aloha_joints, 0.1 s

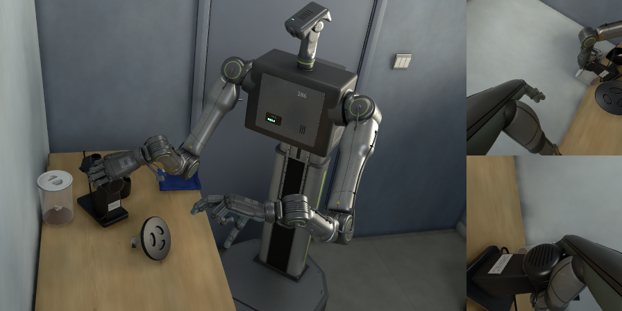R joints 28 13 111 -36 -98 -9, 653 -444 159, -7 -67 -74, 96 -25 14, 66, tips 18 14 148, 25 96 149, 5 100 149, -15 100 145, -33 97 130. L joints 46 17 90 72 -69 -54, 775 83 302, 49 -48 -73, -11 79 -60, 114, tips 18 13 147, 28 -122 149, 8 -125 149, -12 -48 79, -26 -46 71. Torso joints 787. Camera 1806 666 1300, -75 -39 -53, -52 85 10
[0.799, 0.302, 1.570, 1.249, -1.206, -0.937, 1.00, 0.018, 0.013, 0.147, 0.028, -0.122, 0.149, 0.008, -0.125, 0.149, -0.012, -0.048, 0.079, -0.026, -0.046, 0.071, 0.486, 0.220, 1.929, -0.625, -1.719, -0.155, 0.58, 0.018, 0.014, 0.148, 0.025, 0.096, 0.149, 0.005, 0.100, 0.149, -0.015, 0.100, 0.145, -0.033, 0.097, 0.130, 0.787]

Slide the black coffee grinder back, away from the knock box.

[0.798, 0.303, 1.573, 1.249, -1.207, -0.935, 1.00, 0.018, 0.013, 0.147, 0.028, -0.124, 0.148, 0.008, -0.125, 0.149, -0.012, -0.048, 0.079, -0.025, -0.046, 0.071, 0.493, 0.225, 1.936, -0.622, -1.732, -0.161, 0.43, 0.018, 0.018, 0.148, 0.025, 0.091, 0.149, 0.005, 0.101, 0.149, -0.015, 0.101, 0.145, -0.033, 0.094, 0.130, 0.787]
